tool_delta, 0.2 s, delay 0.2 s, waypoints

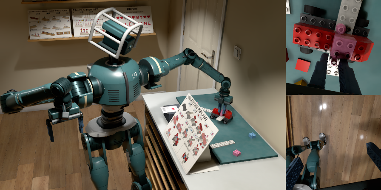R -295 720 1039, 0 100 0, -85 0 -52, 110. L 538 1045 1790, 0 100 -1, 76 -1 -65, 20. Base. Camera 1136, 1 46 89, 100 -1 0

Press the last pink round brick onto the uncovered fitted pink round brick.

R500499500 L500500493500500499513 B500500500
